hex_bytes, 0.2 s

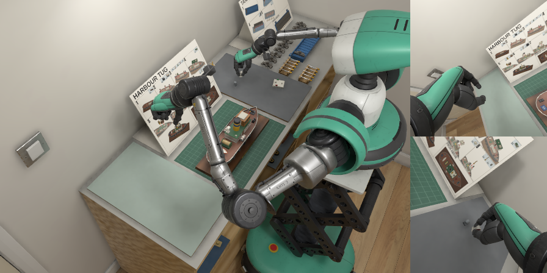R 167 1089 1284, -5 100 0, -100 -5 2, 0, tips 15 36 124, 17 54 126, 7 44 66, -10 41 58, -21 40 53. L -104 790 720, 1 100 0, 84 -1 -54, 9, tips 15 -30 124, 15 -64 125, 6 -43 74, -10 -40 66, -22 -39 59. Base. Camera 1155, 0 77 64, 100 0 0

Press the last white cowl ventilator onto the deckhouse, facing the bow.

9AB8426127FA80670CFFF8008008008008008008008008008008008007FA80C7F2800800800800800800E6D800800800800800800800800800800800800800800800800800800
